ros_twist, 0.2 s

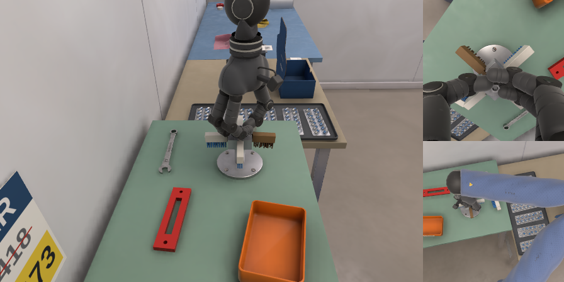R 559 -438 976, 1 1 -100, 94 35 1, 0, tips 0 -12 158, 15 0 155, -15 17 160. Base. Camera 767 70 1360, -20 -78 -59, -96 29 -5

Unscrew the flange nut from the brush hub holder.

twist: {linear: {x: -0.014, y: -0.012, z: 0.001}, angular: {x: 0.00, y: -0.03, z: 1.79}}
gripper: {position: 0.000}
thumb: {thumb_x: 0.000, thumb_y: 0.009, thumb_z: 0.000}
index: {index_x: 0.000, index_y: -0.006, index_z: 0.006}
middle: {middle_x: 0.000, middle_y: -0.010, middle_z: -0.003}
cmd_vel: {linear: {x: 0.000, y: 0.000}, angular: {z: 0.00}}
